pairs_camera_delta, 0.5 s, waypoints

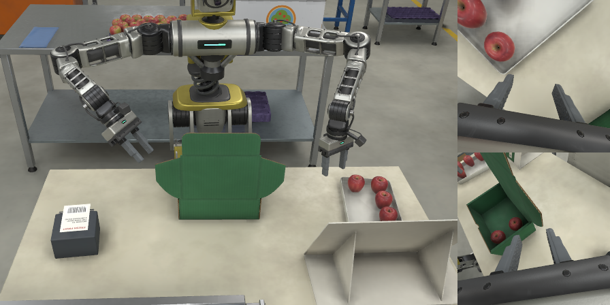R -248 3 1454, 63 76 16, -42 51 -75, 42. L 345 52 1638, 2 87 50, -83 29 -47, 66. Base. Camera 1062, 3 -82 -57

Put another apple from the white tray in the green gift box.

R: position x=+0 y=+0 z=+0 | L: position x=+89 y=+2 z=+10 rotation rx=+0.3 ry=-5.4 rz=-3.4 | base forward=+0 left=+0 turn_left=+0.0
